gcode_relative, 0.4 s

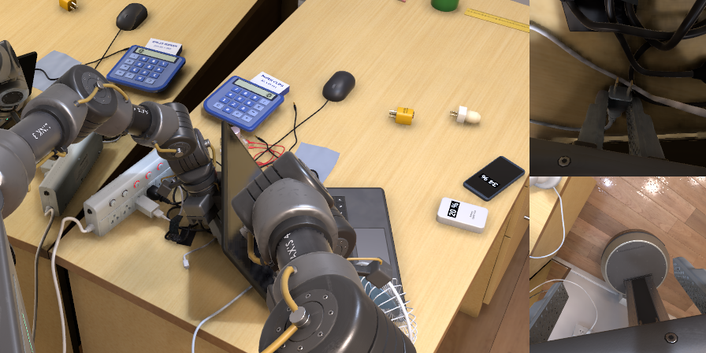R 455 40 417, 0 0 -100, 0 -100 0, 110. L 519 590 19, 30 -30 -91, 71 71 0, 21. Camera 180 -559 1337, 24 68 -69, 95 -31 3

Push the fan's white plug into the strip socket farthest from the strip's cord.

T2 G91 G1 X-13.2 Y4.7 Z20.7 A2.2 B2.2 C-2.4 S0.0
